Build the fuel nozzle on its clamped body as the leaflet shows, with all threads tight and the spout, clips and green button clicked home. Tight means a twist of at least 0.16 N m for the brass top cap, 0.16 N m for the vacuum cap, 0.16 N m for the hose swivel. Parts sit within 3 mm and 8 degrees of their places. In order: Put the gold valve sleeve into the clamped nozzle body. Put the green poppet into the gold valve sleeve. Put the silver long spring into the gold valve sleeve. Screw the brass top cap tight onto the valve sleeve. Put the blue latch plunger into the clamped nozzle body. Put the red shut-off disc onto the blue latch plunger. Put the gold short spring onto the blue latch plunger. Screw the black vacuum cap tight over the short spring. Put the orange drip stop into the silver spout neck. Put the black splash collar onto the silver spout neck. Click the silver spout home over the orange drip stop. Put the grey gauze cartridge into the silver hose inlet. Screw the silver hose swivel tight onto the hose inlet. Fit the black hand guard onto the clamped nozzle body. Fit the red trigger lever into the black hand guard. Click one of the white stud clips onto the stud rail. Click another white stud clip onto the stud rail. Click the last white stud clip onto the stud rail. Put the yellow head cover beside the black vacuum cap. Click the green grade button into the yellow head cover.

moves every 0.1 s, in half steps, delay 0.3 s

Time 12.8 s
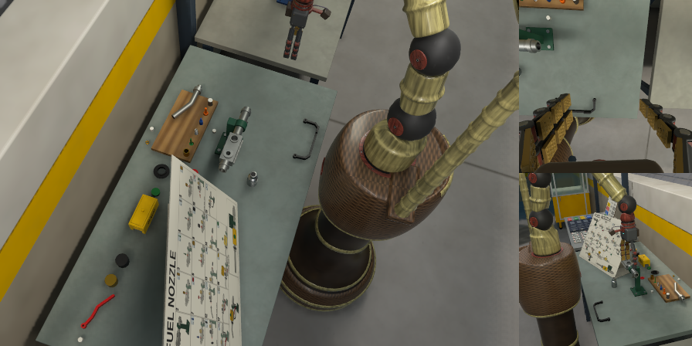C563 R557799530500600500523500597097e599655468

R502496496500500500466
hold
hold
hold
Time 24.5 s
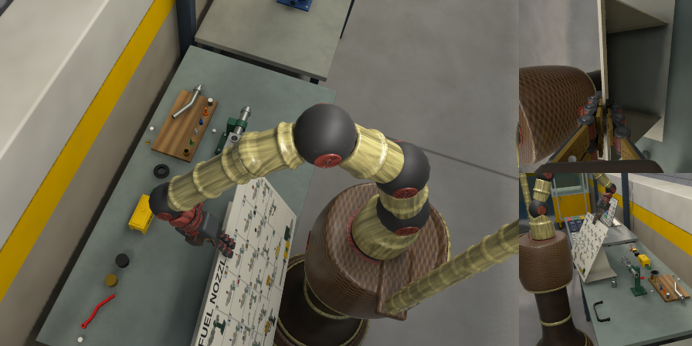C563 R505799344552585489417553518002e545665355

R503506500
R503514500
R501518502
R501516502
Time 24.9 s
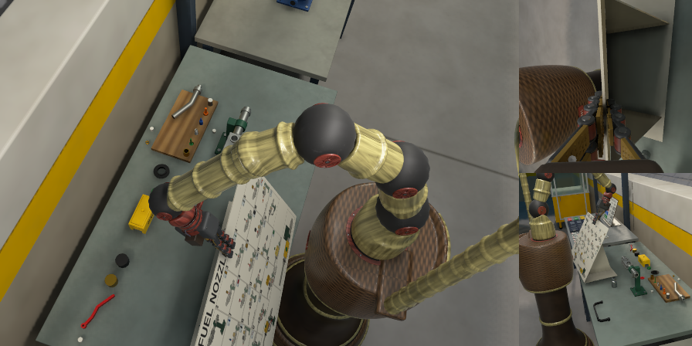C563 R505799344552585489417553518002e544666355

R501510502
R503504500
hold
hold
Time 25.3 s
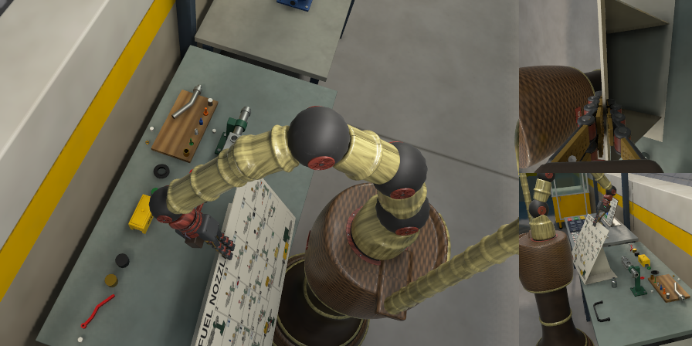C563 R505803344552585489417553518002e542668355

hold
R503506500498500501530
R504506502
hold
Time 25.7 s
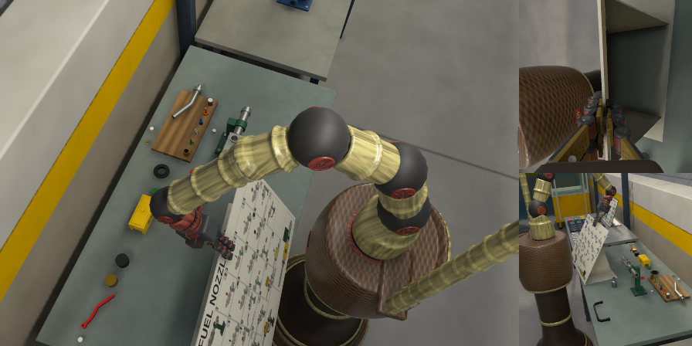C563 R505803344552585489417553518002e542668355

hold
hold
hold
hold
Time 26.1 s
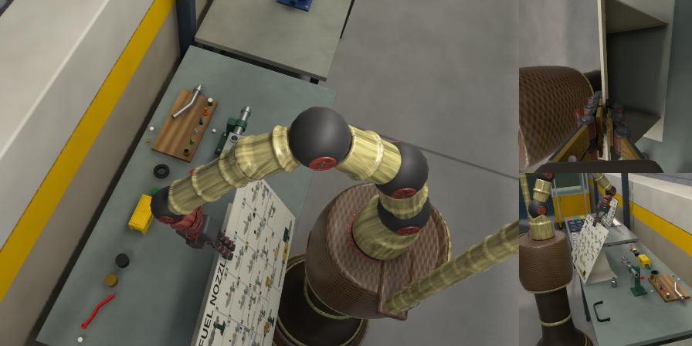C563 R505803344551585489417552518005e542668355

hold
hold
hold
R501496502
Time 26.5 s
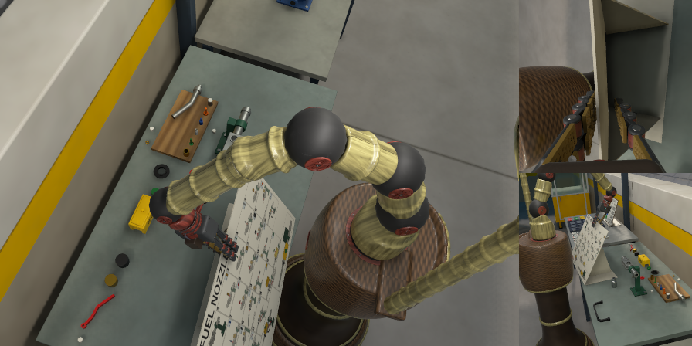C563 R505804344551585489417553517032e542668355

R497488502
R492478503
R485464507
R479452509
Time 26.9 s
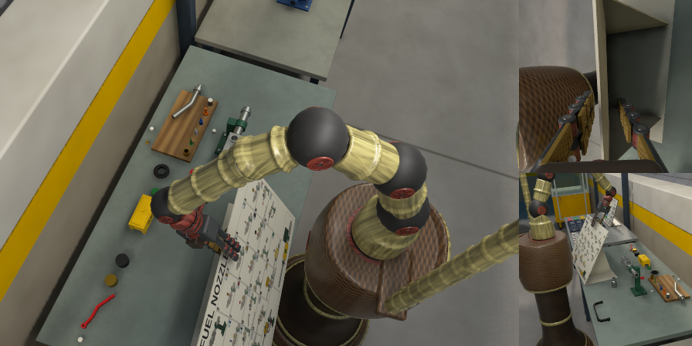C563 R505804344551585489417553517036e542668355

R473444511
R473446514502502499500
R469462529504508502500
R468486550505514504500
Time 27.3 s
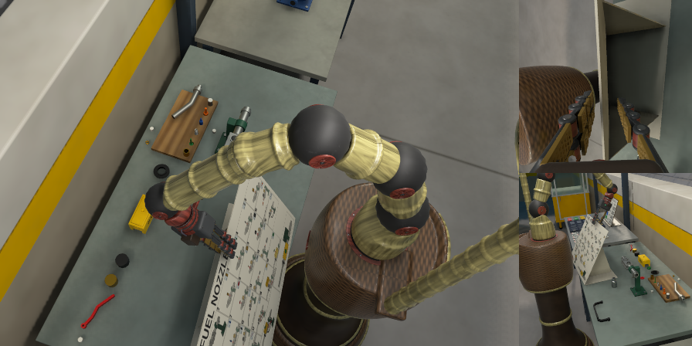C563 R502798345551585489417552517036e543666356

R467516579509524508500
R467540601510532510500
R466552613513536510500
R466556615513536510500
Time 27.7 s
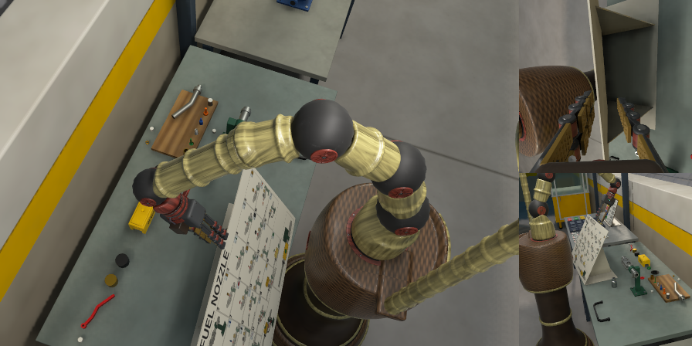C563 R494791352549586488417550524036e543666361

R469560613514534512500
R475564611513532510500
R479568610512528509500
R479570610511526507500
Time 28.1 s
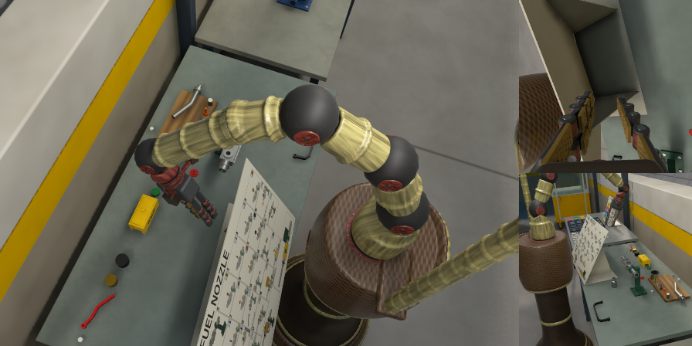C563 R486802374540590484423542548036e538672373

R482572610511526507500
R484574609511526507500
R484572609509526508500
R482572610509526508500
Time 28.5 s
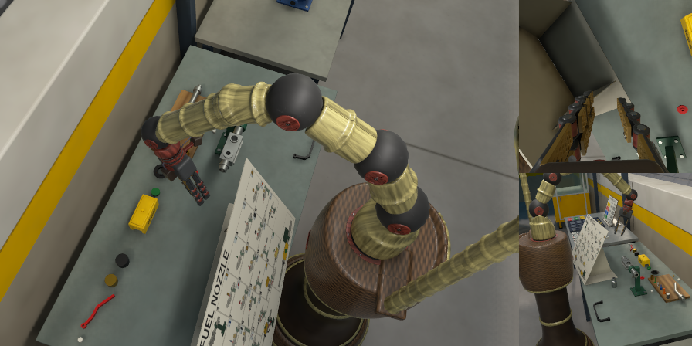C563 R480816396532593483433535565036e532682385

R482572610512528509500
R482574608513528510500
R481574606517528512500
R481572606518528514500
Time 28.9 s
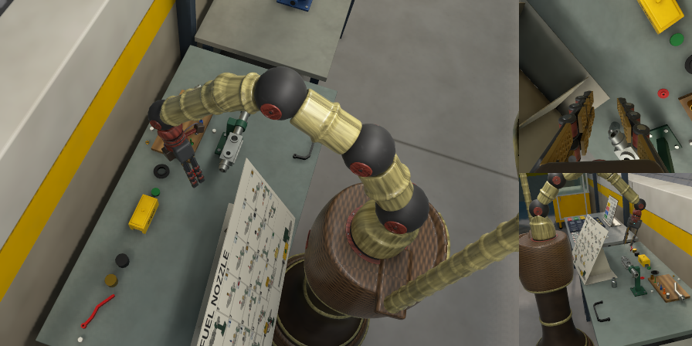C563 R476831418525595483445529578036e529694399

R481572606519528515500
R479572607521528517500
R481570603519528518500
R482568595518526516500
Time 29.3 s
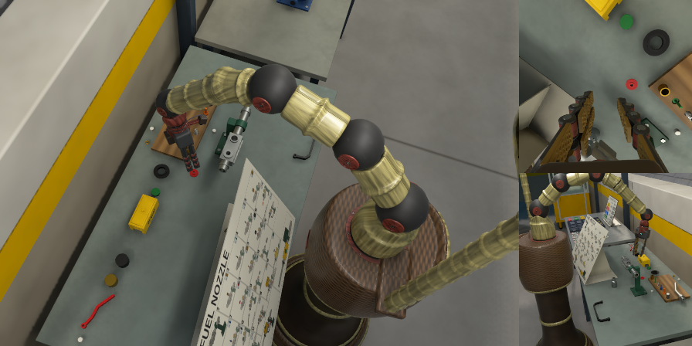C563 R471846439515598488460517590036e527707410

R487562571513520513500
R490552546509512508500
R495534519506506505500
R498520504
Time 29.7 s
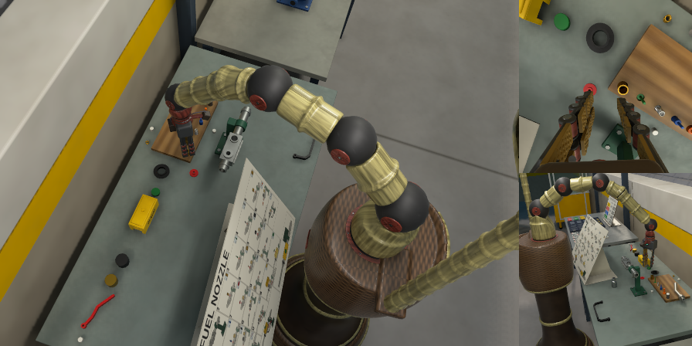C563 R467861460503600497476503597036e528720419

hold
hold
hold
hold
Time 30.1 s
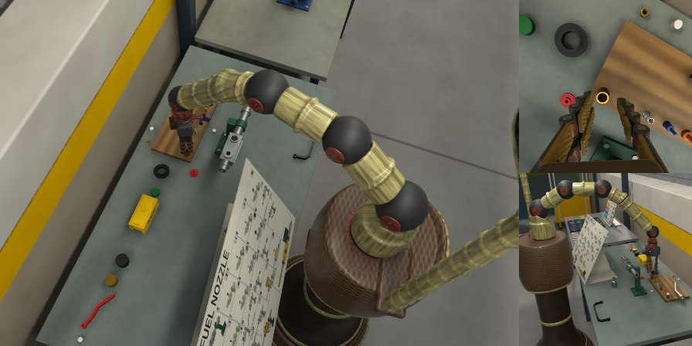C563 R466868464500600500480500598036e527725420

hold
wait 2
R499496493
hold
hold
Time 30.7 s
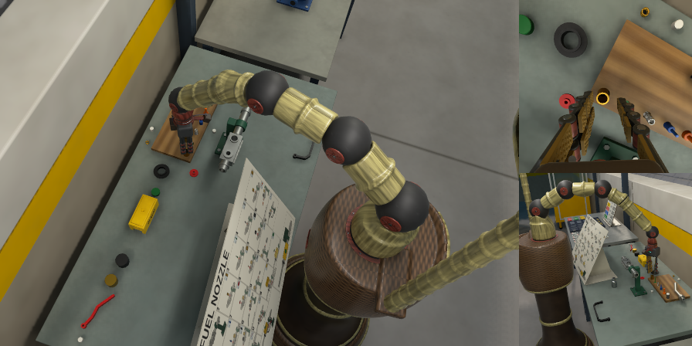C563 R466869464500600500480500598036e527725420

hold
R502504496
R502512496
R502524493
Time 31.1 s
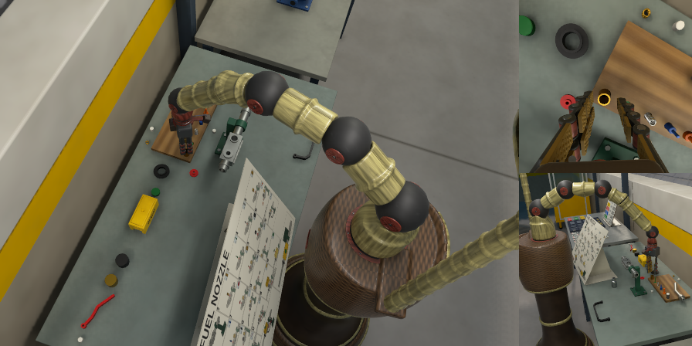C563 R465869464500600500480500598036e527725420

R501528494
R502526496
R502516499500500503481
R502504499
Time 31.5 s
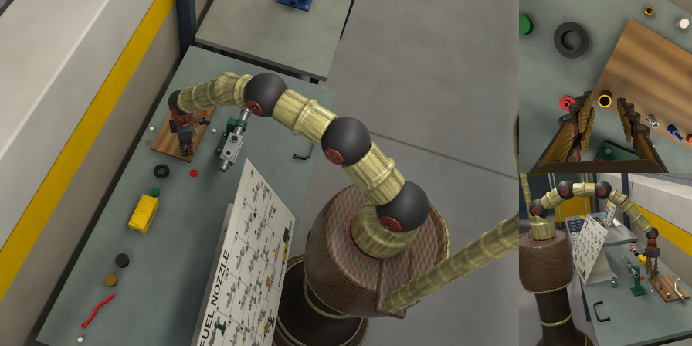C563 R465872463500600500480500598036e526728420

R503498498500500500500
hold
hold
hold
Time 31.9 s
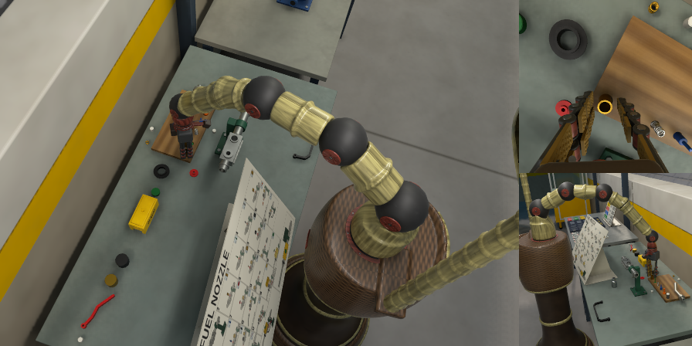C563 R465876463499600500480500598035e526730420

hold
hold
hold
R502488496
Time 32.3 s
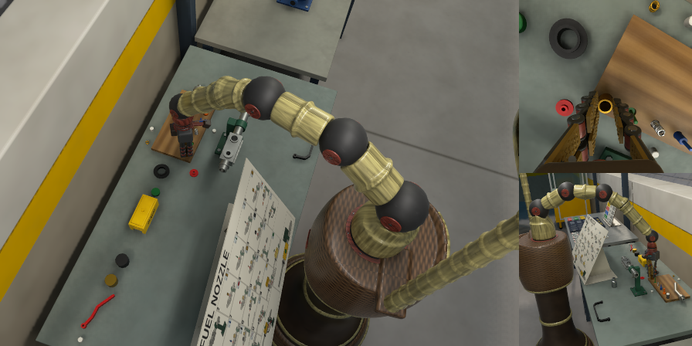C563 R465876463500600500480500598021e526731420

R502476496
R505456496
R510438497500502500500
R526422495500506500500
R545412493500512500500
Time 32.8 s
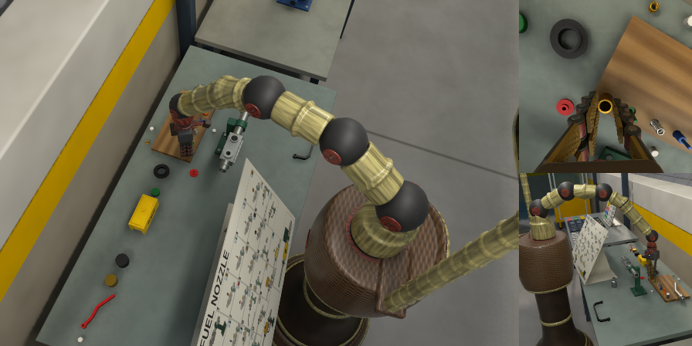C563 R466874463500600500480500598020e526727420

R564404488500518500500
R574398488499522498500
R579396484499524498500
R580396486498528497500
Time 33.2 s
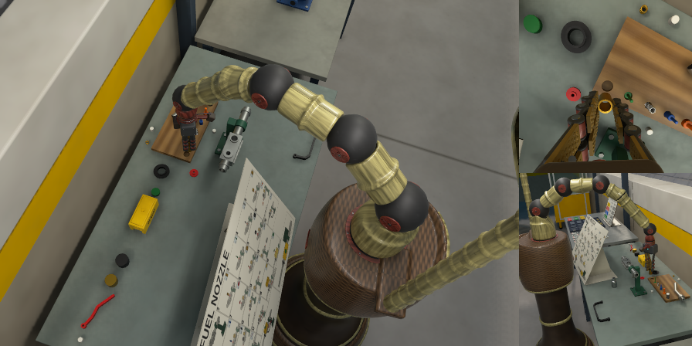C563 R471859462499600501486499599020e533709418

R583400483498530497500
R586404484498532497500
R593418483499532498500
R593438483499532498500
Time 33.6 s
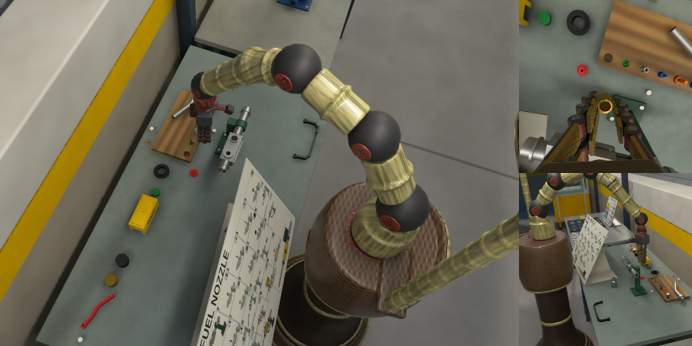C563 R487838460499600500504500600020e545689414

R576468487499526498500
R551494491499516498500
R525510496499508498500
R508514497
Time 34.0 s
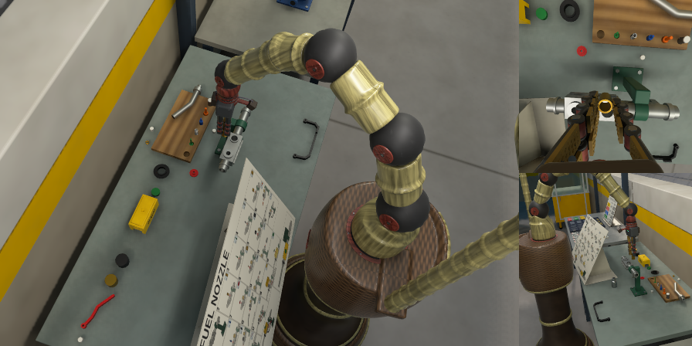C563 R505824457499600500525500597020e558675410

R500508497
hold
hold
hold
